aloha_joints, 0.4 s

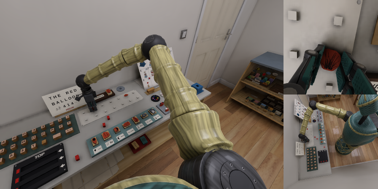R joints 107 31 50 87 108 61 -27, 835 -183 25, 0 0 -100, 96 -29 0, 35. Torso joints 629. Base. Head -40 40. Camera 116 -55 683, 59 -49 -65, -64 -77 0
[1.861, 0.542, 0.872, 1.523, 1.884, 1.058, -0.467, 0.32, 0.629, 0.000, 0.000, 0.000, -0.696, 0.701]

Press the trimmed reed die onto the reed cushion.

[1.928, 0.611, 0.838, 1.622, 1.874, 1.061, -0.324, 0.26, 0.629, 0.000, 0.000, -0.001, -0.696, 0.701]
